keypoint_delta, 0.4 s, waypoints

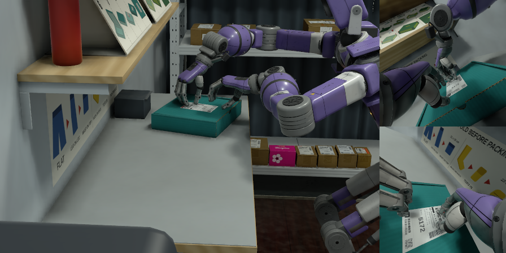R 8 585 1954, 2 100 -4, -90 0 -44, 20, tips 15 29 124, 21 64 126, 4 64 125, -13 65 121. L 103 565 1889, -53 82 22, 76 57 -32, 30, tips 15 -25 125, 21 -69 125, 4 -69 125, -13 -70 122. Base. Camera 655, 0 33 94, 100 -1 0

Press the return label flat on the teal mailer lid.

R498509501512500503497502496t500500500i500500500m500516505r500500500 L488494473535513485521521490t500502500i500498500m500498500r500498500 B500500500
